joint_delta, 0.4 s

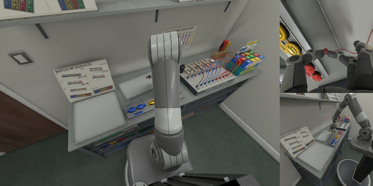R joints 0 33 -23 105 7 48 -31, 588 -176 894, 7 -2 -100, 96 -27 8, 8, tips 0 -18 158, 30 95 177, 0 13 160, -30 94 177. Torso joints 730. Base. Camera 14 138 1593, 61 -15 -78, -24 -97 0

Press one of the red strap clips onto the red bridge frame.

R587449549575483462303492t500505497i500500500m500492496r500501500 B500500500
